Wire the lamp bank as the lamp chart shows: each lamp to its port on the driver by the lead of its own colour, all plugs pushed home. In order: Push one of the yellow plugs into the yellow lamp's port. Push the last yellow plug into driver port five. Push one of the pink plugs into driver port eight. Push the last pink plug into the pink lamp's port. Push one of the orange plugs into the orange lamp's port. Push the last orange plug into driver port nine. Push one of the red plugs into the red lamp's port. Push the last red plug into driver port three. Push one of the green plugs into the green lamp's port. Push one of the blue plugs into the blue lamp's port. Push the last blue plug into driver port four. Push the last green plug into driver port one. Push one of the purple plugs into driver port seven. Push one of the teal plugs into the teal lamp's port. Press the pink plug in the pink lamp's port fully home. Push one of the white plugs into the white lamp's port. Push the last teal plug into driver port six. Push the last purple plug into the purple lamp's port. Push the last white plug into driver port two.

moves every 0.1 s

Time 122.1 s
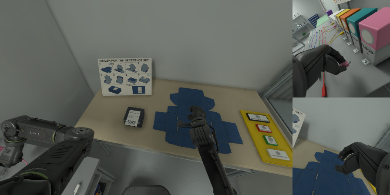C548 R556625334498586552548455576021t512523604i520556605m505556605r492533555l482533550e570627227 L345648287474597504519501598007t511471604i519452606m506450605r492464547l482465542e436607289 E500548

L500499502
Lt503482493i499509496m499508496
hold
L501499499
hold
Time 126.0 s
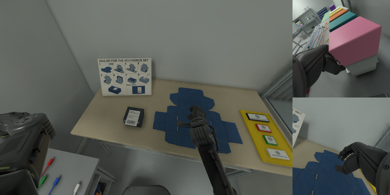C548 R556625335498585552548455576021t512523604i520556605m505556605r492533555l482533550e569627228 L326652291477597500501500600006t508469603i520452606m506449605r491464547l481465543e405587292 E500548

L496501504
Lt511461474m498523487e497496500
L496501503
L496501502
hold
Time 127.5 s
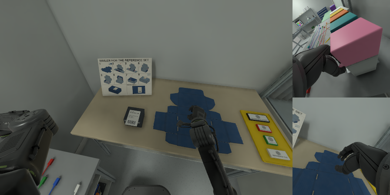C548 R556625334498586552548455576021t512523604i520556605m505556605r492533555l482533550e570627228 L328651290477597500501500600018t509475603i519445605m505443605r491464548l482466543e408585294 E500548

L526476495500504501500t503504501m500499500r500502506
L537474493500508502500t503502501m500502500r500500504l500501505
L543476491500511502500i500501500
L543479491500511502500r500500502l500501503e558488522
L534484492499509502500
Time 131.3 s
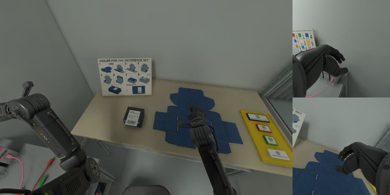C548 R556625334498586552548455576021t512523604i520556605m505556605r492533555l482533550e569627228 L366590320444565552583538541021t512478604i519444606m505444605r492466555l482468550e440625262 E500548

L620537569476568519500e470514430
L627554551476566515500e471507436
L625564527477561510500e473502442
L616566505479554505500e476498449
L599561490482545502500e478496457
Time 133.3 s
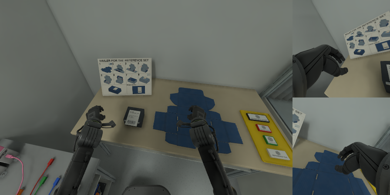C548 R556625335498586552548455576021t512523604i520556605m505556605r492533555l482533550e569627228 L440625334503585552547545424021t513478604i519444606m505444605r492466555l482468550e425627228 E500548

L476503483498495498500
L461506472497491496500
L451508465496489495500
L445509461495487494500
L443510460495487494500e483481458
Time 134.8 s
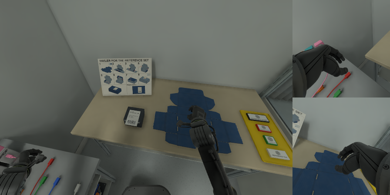C548 R556625335498585552548455576021t512523604i520556605m505556605r492533555l482533550e570627228 L379637284502594535588516455021t513478604i519444606m505444605r492466555l482468550e415602185 E500548

L459510441495485494500e528493480
L461510441494486494500e526493483
L462511440494486494500e517487483
L463512440494486494500e508481483
L465515443495486495500e504482486
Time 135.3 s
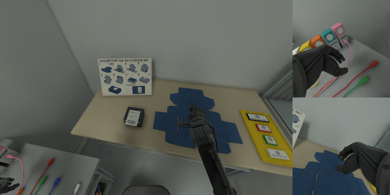C548 R556625335498585552548455576021t512523604i520556605m505556605r492533555l482533550e570627228 L363642259504596529596504472021t513478604i519444606m505444605r492466555l482468550e423596176 E500548

L469519450495488495500
L478522464497491497500
L487522479498495498500
L495518491
L499512497
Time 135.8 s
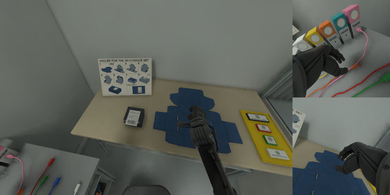C548 R556625335498585552548455576021t512523604i520556605m505556605r492533555l482533550e570627228 L356650247505596526598499481021t513478604i519444606m505444605r492466555l482468550e424594174 E500548

L500506500
hold
hold
L501500500
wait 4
L501500501
hold
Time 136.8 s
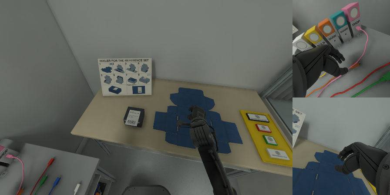C548 R556625335498585552548455576021t512523604i520556605m505556605r492533555l482533550e570627228 L356651248505597526598500482021t513478604i519444606m505444605r492466555l482468550e424595175 E500548

hold
hold
L499508493
L497517487500500501500
L496525486
L497528490500501501500
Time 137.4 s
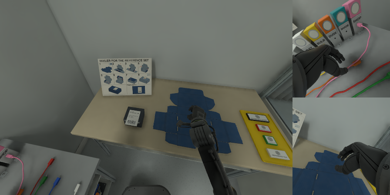C548 R556625335498585552548455576021t512523604i520556605m505556605r492533555l482533550e570627228 L355656245505597526598500482021t513478604i519444606m505444605r492466555l482468550e425595175 E500548

L499525497
L500519502
L501511504
hold
hold
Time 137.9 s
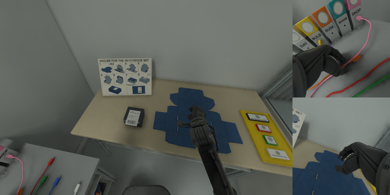C548 R556625335498585552548455576021t512523604i520556605m505556605r492533555l482533550e570627228 L355663245504597526598501481021t513478604i519444606m505444604r492466555l482468550e426599177 E500548

L501501500m500499501
hold
Lt500495500i500506500m500503501
hold
Lt500495500i500506500m500504501
Lt500495500i500506500m500504501
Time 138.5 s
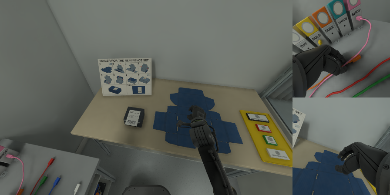C548 R556625335498585552548455576021t512523604i520556605m505556605r492533555l482533550e570627228 L355663245504597526598501481013t513474604i519450606m505447605r492466555l482468550e426599177 E500548

Lt500496500i500506500m500504501
Lt500496500i500506499m500505500
Lt500495500i500507499m500505500
Lt500495500i500506499m500505500
Lt500494500i500506499m500504501
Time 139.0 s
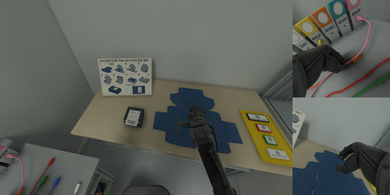C548 R556625335498585552548455576021t512523604i520556605m505556605r492533555l482533550e570627228 L355663245504597526598501481001t513469605i520457606m505454605r492466555l482468550e426599177 E500548

Lt500493499m500504500
Lt500492499i499505498m500504500
Lt500497499i499502499m500505500
hold
Lt500496498m500505500
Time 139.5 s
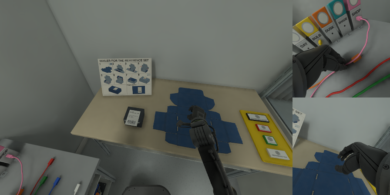C548 R556625335498585552548455576021t512523604i520556605m505556605r492533555l482533550e569627228 L354663245504597526598501481000t512470606i520460605m506458605r492466555l482468550e426599177 E500548

Lt501488497i499503499m499502499
Lt502478493i497508497m499505497r500500498l501499499
Lt504469487i496511495m498509494l501499498
Lt504468485i495513494m499511493r500500497
Ll501500498
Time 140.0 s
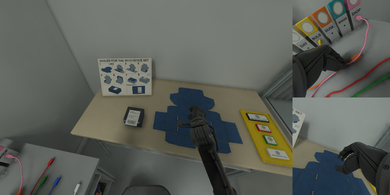C548 R556625335498585552548455576021t512523604i520556605m505556605r492533555l482533550e569627228 L355663245504597526598501481000t512468606i520460605m507459604r492466553l482467548e426599177 E500548

Lr500500498l500500498
Lr500500498
Lr500500498l500500498
Lr500500498
Lr500500498l500499498
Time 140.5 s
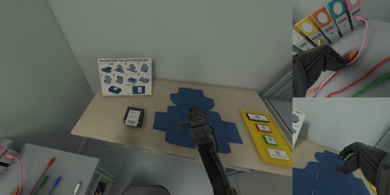C548 R556625335498585552548455576021t512523604i520556605m505556605r492533555l482533550e569627228 L355663245504597526598501481000t510465605i520461604m503459604r492466550l482467545e426599177 E500548

Lr500500498
L500501497r500499498l500499498
L498501488
L496501477l500499499
L494502470r500499499
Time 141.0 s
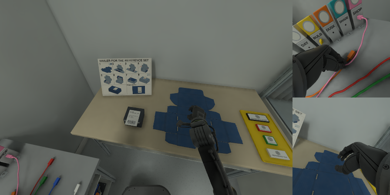C548 R556625335498585552548455576021t512523604i520556605m505556605r492533555l482533550e569627228 L354663242504597526598501481000t510465605i520461604m503459604r492466548l482465543e426597176 E500548

L494502469
L496502478
L498502487r499499499
hold
hold
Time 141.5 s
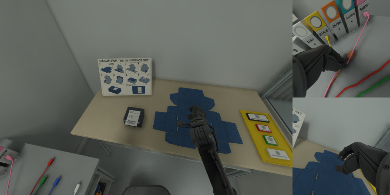C548 R556625335498586552548455576021t512523604i520556605m505556605r492533555l482533550e570627228 L352663235504597526598501481000t510465605i520461605m503459604r491464547l482465543e425592172 E500548

hold
Lt506473487i495511495m501510495
Lt505482492i497505498m501505497r500500501l500500501
Lt503499498i500492501m501495500r500501503l501502504
Lt503511500i501485501m501486501r501502507
Lt503514500i500483501m501485501r500501505l501502506
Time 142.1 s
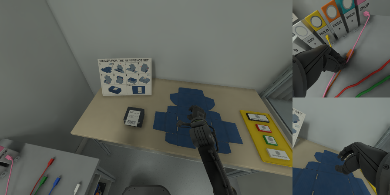C548 R556625335498586552548455576021t512523604i520556605m505556605r492533555l482533550e569627228 L352663234504597526598501481000t512466604i521454607m504455603r491465550l482466546e425592173 E500548

Lt501514501i499486498m501485502l500501504
Lt500506500i498489497m502489502r500500502
Lt500501500i498493497
L500501500m501493502r500500502
Lt500493499i500499501m500498501r500500501
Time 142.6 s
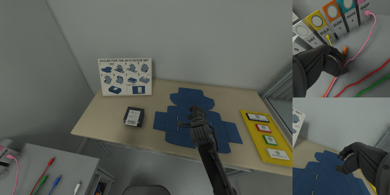C548 R556625335498585552548455576021t512523604i520556605m505556605r492533555l482533550e569627228 L352663234504597526598501481024t513478604i519439603m506443604r492466554l482467550e425592173 E500548

Lt501485496i500505501m499504499r500500499l501500499
Lt502477492i500511500m499509498r500500498l501500498
Lt502479491i500512498m499510497r500500498
Lt501488495i500508499r500500498l501500498
Lt498520506i501497502m500493503r500500502l500500501
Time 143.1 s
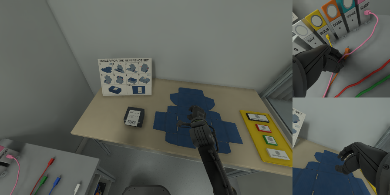C548 R556625335498585552548455576021t512523604i520556605m505556605r492533555l482533550e570627228 L353663234504597526598501481000t515455597i519448603m505452602r492466553l483467548e426592173 E500548

Li501494503r500500502
Li501493503
Li501494502r500500502l500500501
Lt500503501m501496502r500500501l500500501
Lm501496502
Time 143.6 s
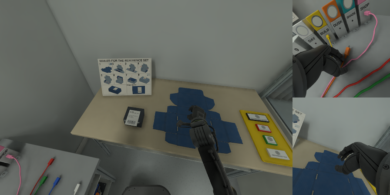C548 R556625335498585552548455576021t512523604i520556605m505556605r492533555l482533550e569627228 L352663234504597526598501481019t512477604i520444606m505446604r492466555l482467550e425592173 E500548

hold
L500495501m500496502
L500483501m500495502
L500473501
L500469502i500501499m500501499e502489493
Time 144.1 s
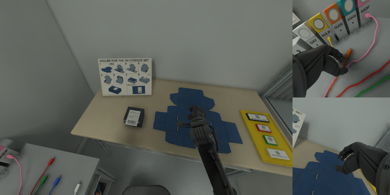C548 R556625335498585552548455576021t512523604i520556605m505556605r492533555l482533550e570627228 L353659234504597525598501481024t512478605i521441606m506441606r492466555l482467550e426590171 E500548

L501474502500500499500i499502499m500503499e504496496
L501482502i499502499e505502499
L501490502e504503501
Li500501500e503503501
hold
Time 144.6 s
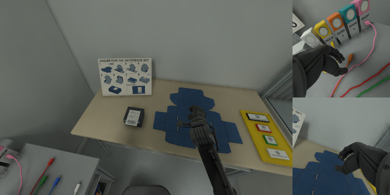C548 R556625335498585552548455576021t512523604i520556605m505556605r492533555l482533550e570627228 L353652235505597525598500481021t512478605i520443605m506444605r492466555l482467550e427589171 E500548

hold
hold
L501498500
Le504505502
L500498500500500501500
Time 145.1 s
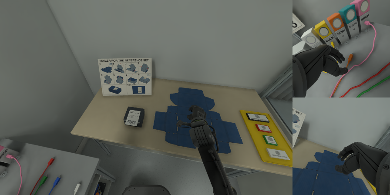C548 R556625335498585552548455576021t512523604i520556605m505556605r492533555l482533550e570627228 L353651235505597525598500481021t512478605i520444605m506444605r492466555l482467550e428590171 E500548

hold
hold
L501500500
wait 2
L500500500500495500500
L500500500500490500500
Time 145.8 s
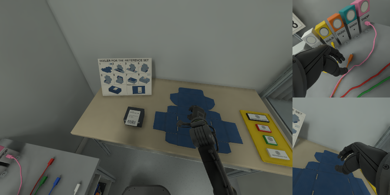C548 R556625335498585552548455576021t512523604i520556605m505556605r492533555l482533550e570627228 L353651235504597526598500482021t512478605i520444605m506444605r492466555l482467550e429591171 E500548

L499500500500484500500
L499500500500479500500
L499500501500476500500
L499500501500475500500
L499500501499475500500
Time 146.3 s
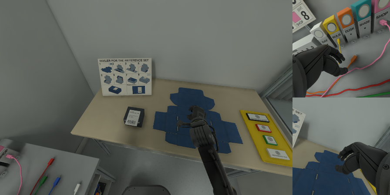C548 R556625335498585552548455576021t512523604i520556605m505556605r492533555l482533550e570627228 L352651234497597526600500510021t512478605i520444605m506444605r492466555l482467550e435603178 E500548

L499500501499475500500
L499500501499475500500
L499499501500476500500e502521524
L499499501500481500500
L499500501500486500500
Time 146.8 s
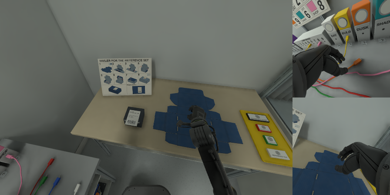C548 R556625335498585552548455576021t512523604i520556605m505556605r492533555l482533550e570627228 L351651235489597523591500542021t512478605i520444605m506444605r492466555l482467550e438613188 E500548

L499500500500491500500
hold
L500500500
hold
hold
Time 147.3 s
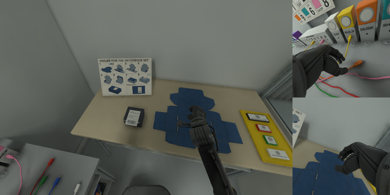C548 R556625335498585552548455576021t512523604i520556605m505556605r492533555l482533550e570627228 L351652235487597523587500550021t512478605i520444605m506444605r492466555l482467550e438615191 E500548

hold
L496506507
L491512515
L487521522
L486525524
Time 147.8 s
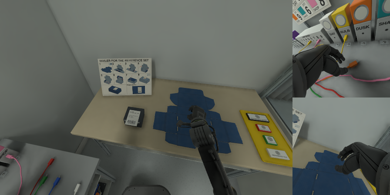C548 R556625335498585552548455576021t512523604i520556605m505556605r492533555l482533550e570627228 L348656240488597523587499549021t512478605i520444605m506444605r492466555l482467550e435617194 E500548

L490525519
L495521511
L499513504
L500506501
hold
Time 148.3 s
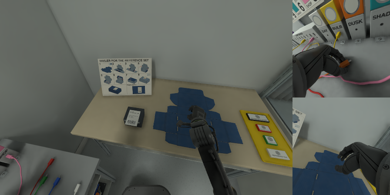C548 R556625335498585552548455576021t512523604i520556605m505556605r492533555l482533550e570627228 L346663243487597523587500549021t512478605i520444605m506444605r492466555l482467550e433620200 E500548

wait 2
Lt500495500i500505500m500505500
hold
Lt500494500i500506500
Lt500495500i500506500m500505500
Lt500495500i500506500
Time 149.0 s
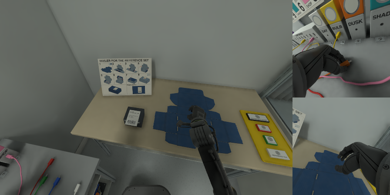C548 R556625335498585552548455576021t512523604i520556605m505556605r492533555l482533550e570627228 L346663244487597522587500549011t512473605i520449606m506449605r492466555l482467550e433620200 E500548

Lt500498499i500502499m499500500
L501501500t501489496i499505497m499503498r500500499l500500499
Lt502479492i498510496m499508496r500500497l500500498
Lt503474489i497513495m499511495l501500498
Ll501499498
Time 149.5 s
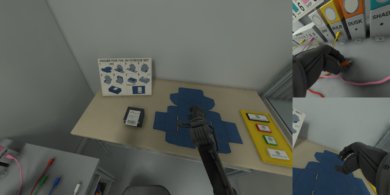C548 R556625335498585552548455576021t512523604i520556605m505556605r492533555l482533550e570627228 L346663243487597522587500549008t512471604i520451606m505450604r492466553l482467548e433620200 E500548

Li497514494m499511495r500500498l501499498
Lr500500498
Lr500500498l500500498
hold
Lr500500498l500500498
hold
L500498500
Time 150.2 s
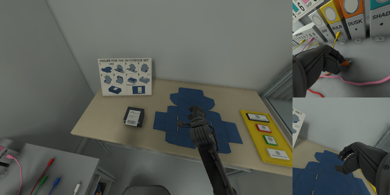C548 R556625335498585552548455576021t512523604i520556605m505556605r492533555l482533550e570627228 L346663244487597523587500549007t512471604i519451605m504450604r492466549l482466545e433620200 E500548

L500488500r500499498l500499499
L500476499500500501500t503479491i499512495m500509496
L500464497499497502500t502483493i499510496m500507497l500499499e494495493
L499459495498494504500r499499499l500499499e495499499
L497466492496488506500t503481493m500508497e507514525
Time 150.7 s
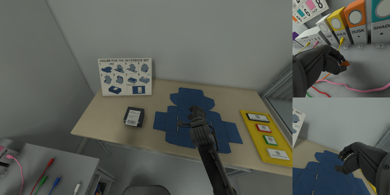C548 R556625335498585552548455576021t512523604i520556605m505556605r492533555l482533550e570627228 L345653243485597521586502552008t511471604i520451605m505450605r492465548l482465543e432619198 E500548

L496478489495483507500t503478491i498511496m500509496e521527553
L498490488493480507500t504476490i498512495m500510495r500499499e526529566
L500496488493478507500t504475489i498513495m500511495e523524567
L502499490493476506500r500499500e519517566
L504501493494476505500e514512567
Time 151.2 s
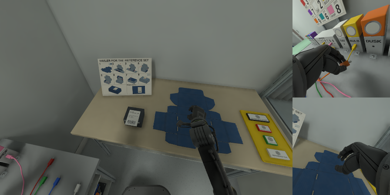C548 R556625335498586552548455576021t512523604i520556605m505556605r492533555l482533550e570627228 L344647238472596508568514572007t512471604i520451605m506450605r491464547l482465543e439628220 E500548

L503501499496475503500e508506574
L502501506499475501500e501500579
L499501515502476499500e492493584
L495502523505477497500e485485584
L491502530508478496500e478477580
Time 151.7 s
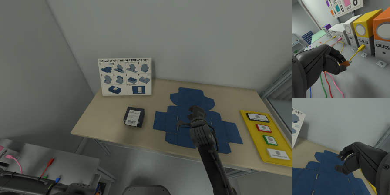C548 R556625335498585552548455576021t512523604i520556605m505556605r492533555l482533550e570627228 L343647240470595498540515590007t512471604i520452605m506450605r491464547l482465543e440628252 E500548

L488502534510480495500e473471572
L488502532510484496500e475470559
L490501526509488497500e480473545
L494500516e488482528
Lt505479492i497511496m499510495
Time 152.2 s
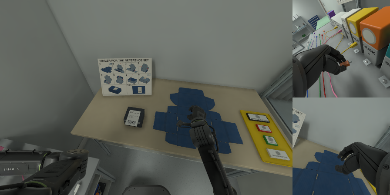C548 R556625334498586552548455576021t512523604i520556605m505556605r492533555l482533550e570627228 L339648252475597504520501598007t511471604i520452605m506450605r491464547l482465543e431617274 E500548

Lt504483494i498509497m499509496
L500499499500499500500
Li498510496
Lm499508496
hold
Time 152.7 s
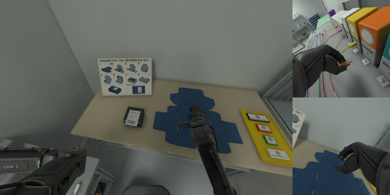C548 R556625334498586552548455576021t512523604i520556605m505556605r492533555l482533550e570627228 L339648252475597504518501598008t512471604i520452605m506450605r491464547l482465543e430617276 E500548

hold
hold
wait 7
L492504500501497500500e490494506
L482508501501494500500e478486511
L474510503501492500500e469480513
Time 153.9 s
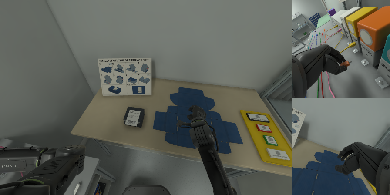C548 R556625334498586552548455576021t512523604i520556605m505556605r492533555l482533550e570627228 L336649253475597504516500599008t512471604i520452605m506450605r491464547l482465543e427615277 E500548

L472509504500492500500t504480492m499509496e467478512
L474506503t504477490i498511495m499510495e470481509
L479502503500497500500t504475489i498513494m499511494e476484506
L485500502e483488504
L490499502i498513495e488490504
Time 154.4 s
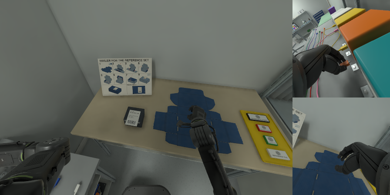C548 R556625334498586552548455576021t512523604i520556605m505556605r492533555l482533550e570627228 L327652254475597502508500600007t512471604i520452605m505450604r491464547l482465543e416607281 E500548

L493499500t503482494i498509497m499508497e492491505
L495500501t503483494e493492505
L495499501e494492505
L496499501m500508496e495492505
Lt505481493
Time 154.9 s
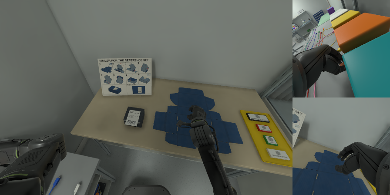C548 R556625334498586552548455576021t512523604i520556605m505556605r492533555l482533550e570627228 L324652255475597502508500600008t511471604i520451605m504450605r491464547l482465543e413604283 E500548

Lt505479492i498511496m500510495
Lt506477490i498512495m500511495
Lt506476489i498513494m500511494
hold
Lm499512494
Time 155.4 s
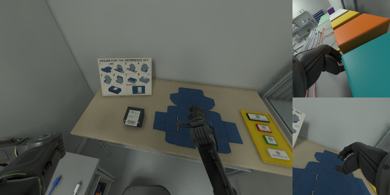C548 R556625334498586552548455576021t512523604i520556605m505556605r492533555l482533550e569627228 L323652255475597502508500600007t511471604i520452605m505450605r491464547l482465543e412603283 E500548

hold
L498500500t507466482i496518492m499517491
L498500501t509460474i495521489m500520488
L496500502t509459474i495522489
L494501503m498521487
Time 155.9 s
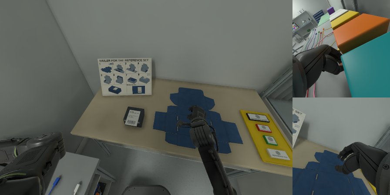C548 R556625335498585552548455576021t512523604i520556605m505556605r492533555l482533550e569627228 L323652255475597502508500600006t511470604i521452605m505450604r491464547l482465543e411603283 E500548

L493501504i494522488
L493501503
L492501502
L491501502
L491502502
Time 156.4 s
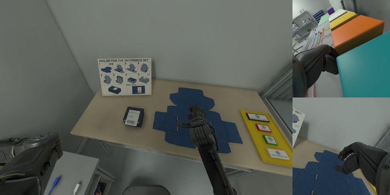C548 R556625335498585552548455576021t512523604i520556605m505556605r492533555l482533550e569627228 L321652256475597502507500600006t511470604i521451605m505450604r491464547l482465543e409603283 E500548

L494502502
L496502503501501501500
L496501504t511460473i495523487
hold
L495501503
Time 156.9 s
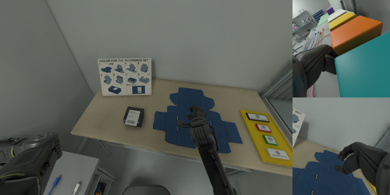C548 R556625335498585552548455576021t512523604i520556605m505556605r492533555l482533550e569627229 L321652256475597502508500600006t510469604i519451605m505450605r491464547l482465543e409603283 E500548

hold
Lt511461474i496525487m499522487
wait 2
L499500500t506478491i498513495m500512495
L502500499t501500500i500501500m500501500
L502500498t500501500i500499500m500499500
L502500499500500500500t500501500i500499500m500499500
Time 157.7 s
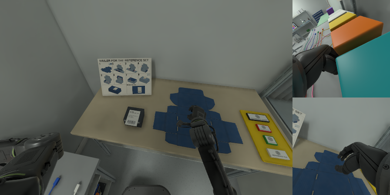C548 R556625335498586552548455576021t512523604i520556605m505556605r492533555l482533550e570627228 L322652256475597502508500600010t510471604i519449606m505448605r491464547l482465543e411603283 E500548

Lt500501499i500498499m500499499
L502497499t500502499i500498499m500498499
L507490498t501507500i500494500m500494500r500502502l500501503e505494509
L513482497i500495500r500501502e511489518
L525476495500502500500t502504501i501498500m500497501r500502505l501502505e523489524
